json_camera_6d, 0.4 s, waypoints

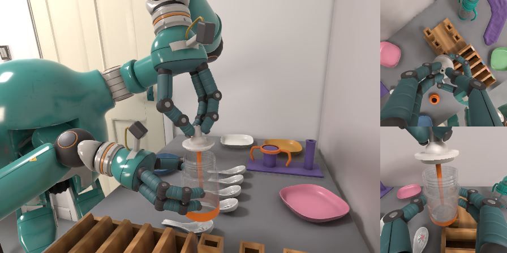R 13 100 374, 95 26 -17, -24 28 -93, 55, tips 0 -38 145, 12 33 146, -12 34 146. L 7 -2 352, 21 98 4, -84 20 -50, 3, tips 0 11 146, 12 -12 146, -12 -6 146. Base. Camera 368, -5 -96 -28
{"right": {"position": [0.013, 0.100, 0.374], "rotation": [0.192, -0.926, -0.324, -0.242, 0.275, -0.930], "gripper": 0.055, "thumb": [0.000, -0.038, 0.145], "index": [0.012, 0.033, 0.146], "middle": [-0.012, 0.034, 0.146]}, "left": {"position": [0.007, -0.002, 0.352], "rotation": [0.493, -0.071, -0.867, -0.844, 0.203, -0.497], "gripper": 0.003, "thumb": [0.000, 0.011, 0.146], "index": [0.012, -0.012, 0.146], "middle": [-0.012, -0.006, 0.146]}, "base": [0.000, 0.000, 0.000]}

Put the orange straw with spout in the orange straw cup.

{"right": {"position": [0.012, 0.099, 0.374], "rotation": [0.191, -0.927, -0.324, -0.242, 0.275, -0.930], "gripper": 0.040, "thumb": [0.000, -0.004, 0.134], "index": [0.012, 0.005, 0.138], "middle": [-0.012, 0.006, 0.138]}, "left": {"position": [0.007, 0.001, 0.352], "rotation": [0.494, -0.071, -0.867, -0.844, 0.202, -0.497], "gripper": 0.000, "thumb": [0.000, 0.008, 0.144], "index": [0.012, -0.008, 0.145], "middle": [-0.012, -0.006, 0.146]}, "base": [0.000, 0.000, 0.000]}
